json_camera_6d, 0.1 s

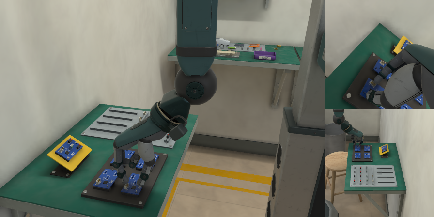R -61 143 630, -3 95 30, -96 -12 26, 8, tips 15 30 124, 16 63 126, 6 44 74. Base. Camera 427, 0 -91 -41
{"arm": {"position": [-0.061, 0.143, 0.630], "rotation": [-0.287, 0.283, -0.915, -0.957, -0.118, 0.264], "gripper": 0.008, "thumb": [0.015, 0.030, 0.124], "index": [0.016, 0.063, 0.126], "middle": [0.006, 0.044, 0.074]}, "base": [0.000, 0.000, 0.000]}

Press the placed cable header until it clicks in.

{"arm": {"position": [-0.059, 0.143, 0.629], "rotation": [-0.286, 0.282, -0.916, -0.958, -0.116, 0.264], "gripper": 0.008, "thumb": [0.015, 0.030, 0.124], "index": [0.015, 0.064, 0.126], "middle": [0.006, 0.044, 0.074]}, "base": [0.000, 0.000, 0.000]}
